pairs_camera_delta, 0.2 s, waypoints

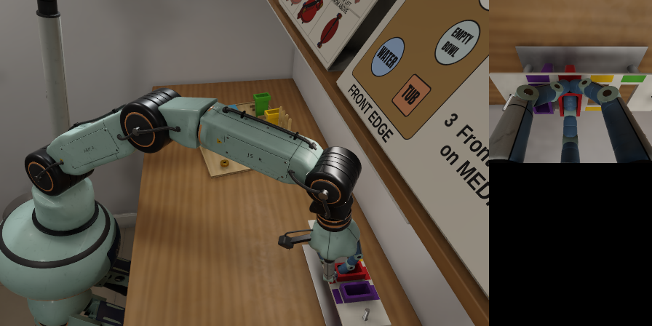R 180 214 765, 15 77 62, 39 -63 67, 4, tips 0 -9 145, 6 2 145, -12 7 146. Base. Camera 756, 0 -79 -62

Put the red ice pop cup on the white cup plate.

position x=+0 y=+3 z=+2 rotation rx=-0.1 ry=-0.2 rz=+0.2 grip=-4 thumb thumb_x=+0 thumb_y=+6 thumb_z=-3 index index_x=-10 index_y=-4 index_z=-6 middle middle_x=+11 middle_y=-5 middle_z=-6 | base forward=+0 left=+0 turn_left=+0.0
